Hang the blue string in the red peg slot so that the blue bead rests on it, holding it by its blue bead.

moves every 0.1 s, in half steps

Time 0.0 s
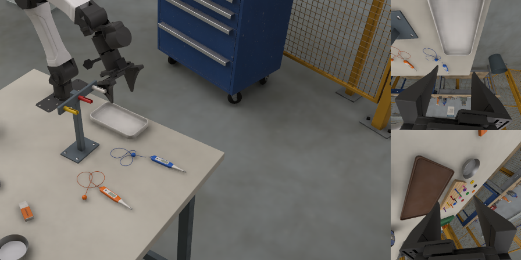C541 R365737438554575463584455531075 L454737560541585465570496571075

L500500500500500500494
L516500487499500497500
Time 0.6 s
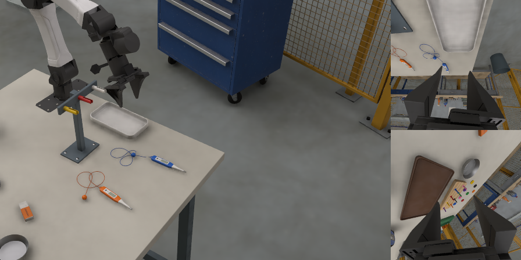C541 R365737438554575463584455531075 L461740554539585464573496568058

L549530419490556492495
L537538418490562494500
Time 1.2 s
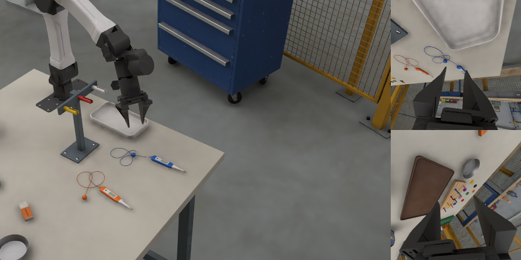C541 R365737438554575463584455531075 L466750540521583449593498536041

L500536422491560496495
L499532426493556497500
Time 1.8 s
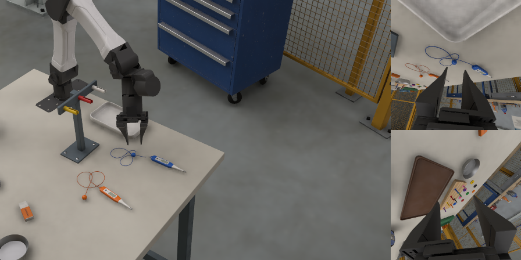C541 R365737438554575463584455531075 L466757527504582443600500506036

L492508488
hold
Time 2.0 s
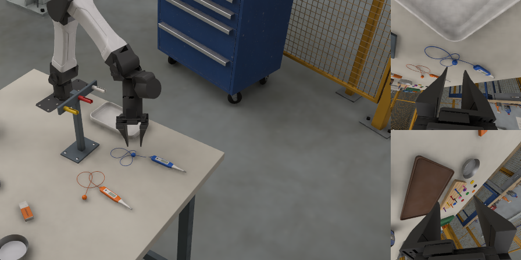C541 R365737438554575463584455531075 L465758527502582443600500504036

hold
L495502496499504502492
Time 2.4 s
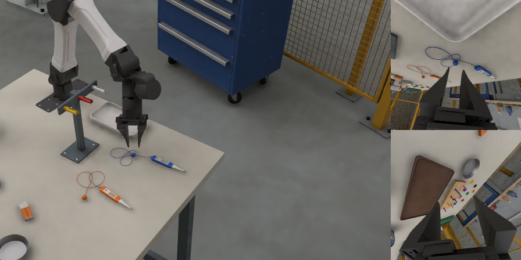C541 R365737438554575463584455531075 L465758526501582443600500503028

L505524472
L508526475
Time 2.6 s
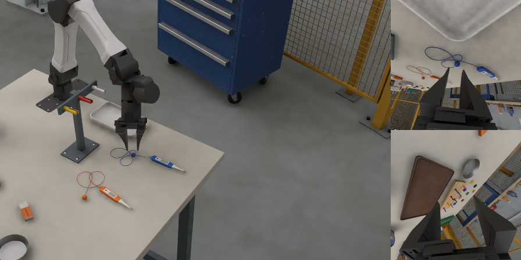C541 R365737438554575463584455531075 L464760524501582443600500503028

L507526483499496497500
L504522491
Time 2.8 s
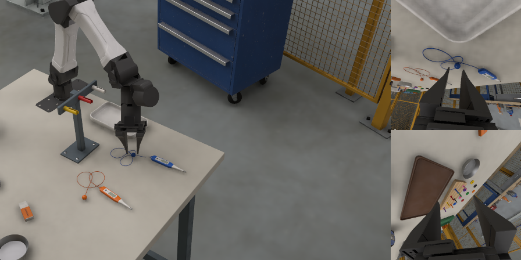C541 R365737438554575463584455531075 L464762523502582443600500503028

L504514495501498498500
hold
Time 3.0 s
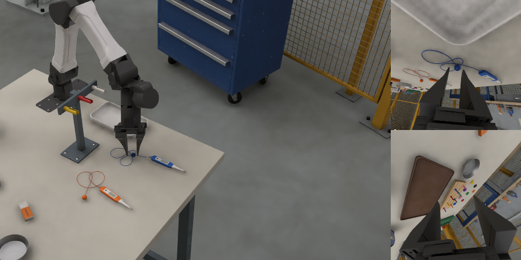C541 R365737438554575463584455531075 L464763523502582443600500503028

hold
L504504500
hold
L504508502498500499500
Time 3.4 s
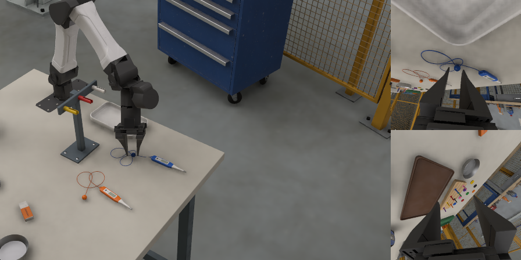C541 R365737438554575463584455531075 L464763522502582443600500503028

L506512502498502499496
hold
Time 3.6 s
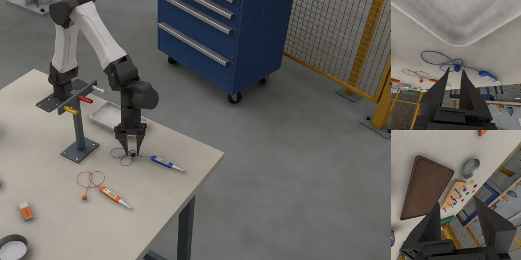C541 R365737438554575463584455531075 L465764523502582443600500504025

L503508499498504499496
hold
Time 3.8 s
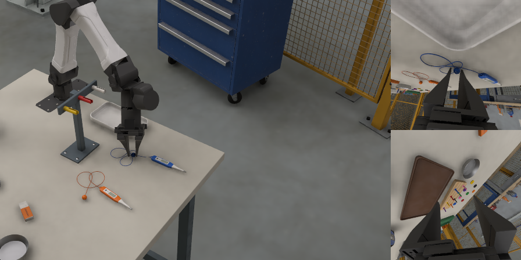C541 R365737438554575463584455531075 L465764523502582443600500503021

L502502496496504498496
hold
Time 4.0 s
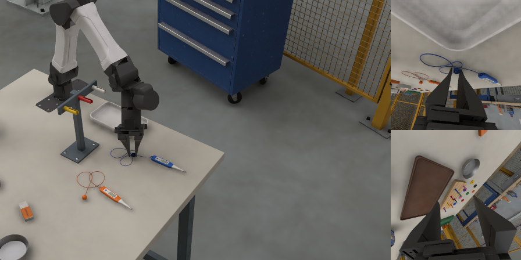C541 R365737438554575463584455531075 L465765523502582443600500503017

L502500496498502499496
hold
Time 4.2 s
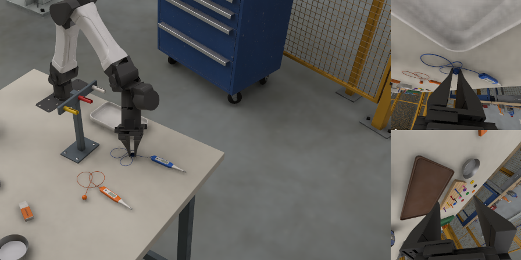C541 R365737438554575463584455531075 L465765523501582443600500503013

L503500497499502497497
hold
L503500497499502497497
L503500497499502497497
L505500498499502497497
L505500498499502497497
L505500498499502497497
L504498500498502499497
L502478516501500503500
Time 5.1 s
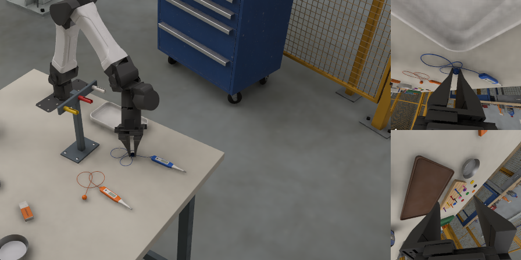C541 R365737438554575463584455531075 L465765523501582443600500503013

L499456534501496507497
L500424552503484508497
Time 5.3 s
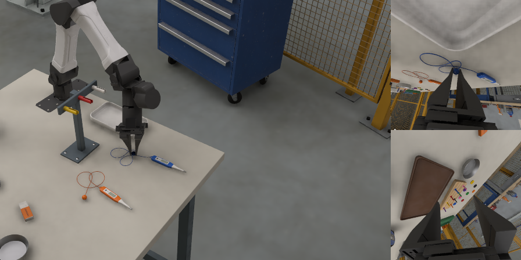C541 R365737438554575463584455531075 L466763525502582443600500504013

L500402563502474510497
L496384561501466509497
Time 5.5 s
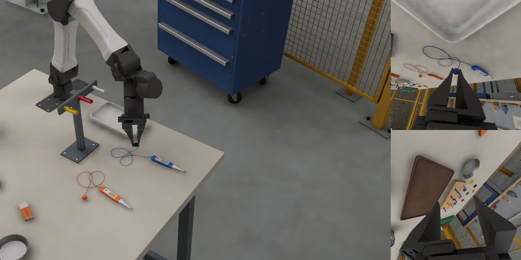C541 R365737438554575463584455531075 L467755528505581442600500508013

L493372553499460508497
L486368538499458508497
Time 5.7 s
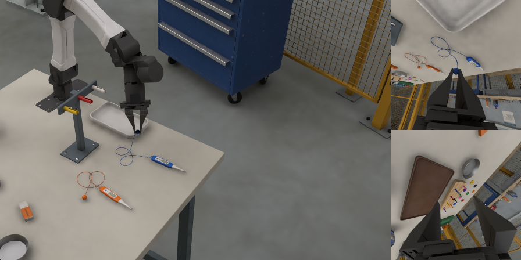C541 R365737438554575463584455531075 L468745531510580441599500516013

L479366524500456506497
L465370505500454506497
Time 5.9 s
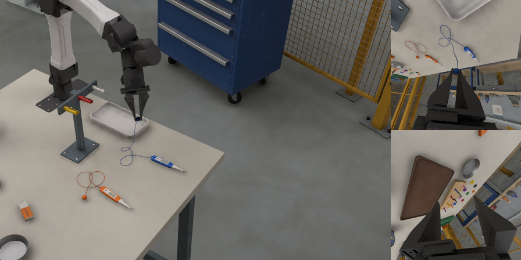C541 R365737438554575463584455531075 L469734532516578440597499525013

L454378491500452504500
L442388478498450504500
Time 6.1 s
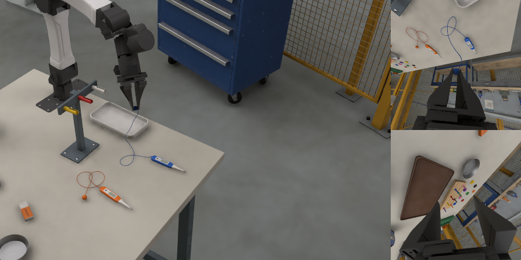C541 R365737438554575463584455531075 L466724531522577440595499533013

L437398469495448502500
L429418457494450500500
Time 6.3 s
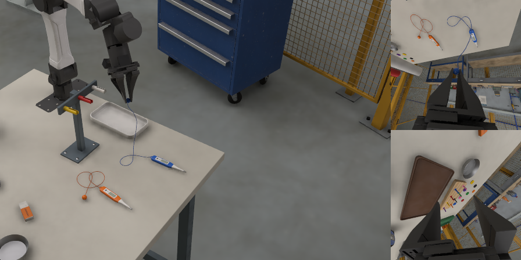C541 R365737438554575463584455531075 L461715527528575440591499541013

L420436447492452499497
L422458443490458498497
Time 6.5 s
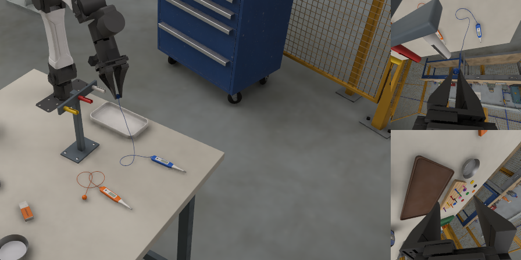C541 R365737438554575463584455531075 L455709522533573440588499547013

L427474446491464496500
L442488458493474497500
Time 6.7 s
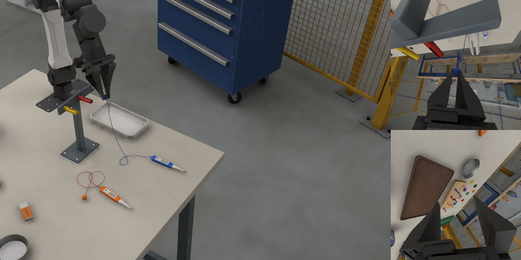C541 R365737438554575463584455531075 L448707517536572441585500552013

L457496467494484498500
L478498480496490498497
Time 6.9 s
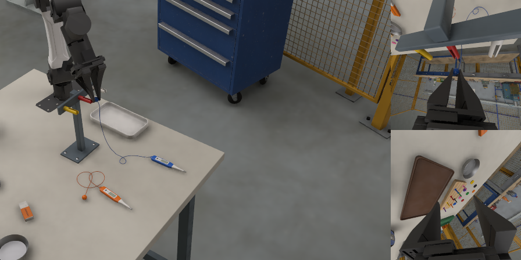C541 R365737438554575463584455531075 L443707514538572442583500555013

L493498491496494498497
hold
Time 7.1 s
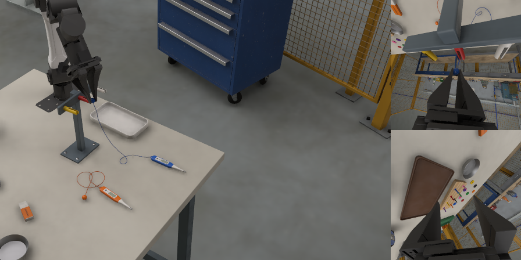C541 R365737438554575463584455531075 L441707513539572442583500556013

hold
hold
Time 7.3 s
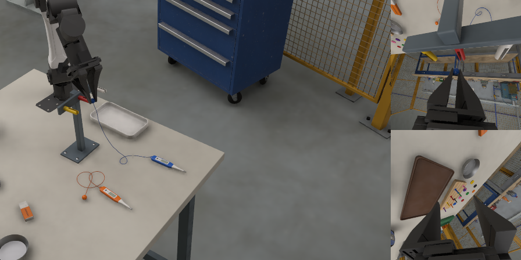C541 R365737438554575463584455531075 L441707514539572442583500556013

hold
L503496497
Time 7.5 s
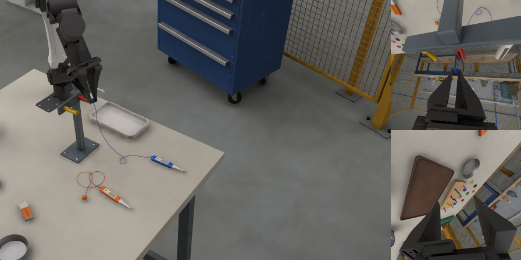C541 R365737438554575463584455531075 L441707513539572442583500556013

hold
hold
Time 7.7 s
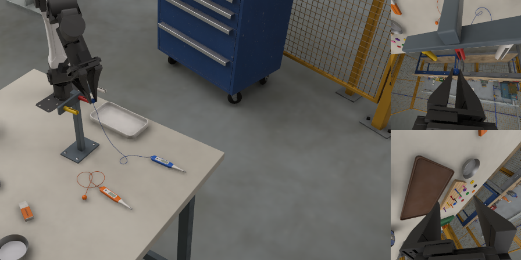C541 R365737438554575463584455531075 L441707513539572442583500556013

hold
hold
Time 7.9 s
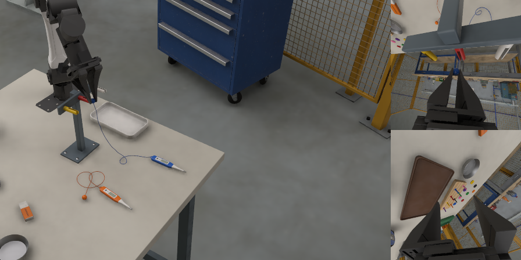C541 R365737438554575463584455531075 L441707513539572442583500556013

hold
hold
